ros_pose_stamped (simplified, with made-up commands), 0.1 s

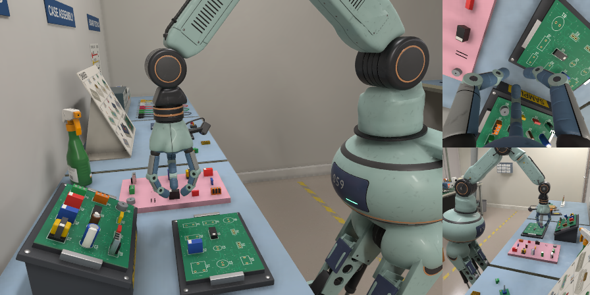R 509 16 98, 0 0 -100, 8 100 0, 28, tips 0 -22 146, 19 11 146, -19 11 147. Base. Camera 587 687 400, -25 -92 -31, -96 27 -3
pose: {position: {x: 0.5086, y: 0.0160, z: 0.0977}, orientation: {x: -0.041, y: -0.999, z: -0.002, w: 0.002}}
gripper: {position: 0.0278}
thumb: {thumb_x: 0.0000, thumb_y: -0.0217, thumb_z: 0.1463}
index: {index_x: 0.0190, index_y: 0.0110, index_z: 0.1464}
middle: {middle_x: -0.0191, middle_y: 0.0107, middle_z: 0.1466}
base: {forward: 0.0000, left: 0.0000, turn_left: 0.000}

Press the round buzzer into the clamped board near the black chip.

pose: {position: {x: 0.5393, y: -0.0264, z: 0.0954}, orientation: {x: -0.042, y: -0.999, z: 0.000, w: 0.000}}
thumb: {thumb_x: 0.0000, thumb_y: -0.0218, thumb_z: 0.1463}
index: {index_x: 0.0188, index_y: 0.0111, index_z: 0.1467}
middle: {middle_x: -0.0193, middle_y: 0.0109, middle_z: 0.1466}
base: {forward: 0.0000, left: -0.0001, turn_left: 0.000}
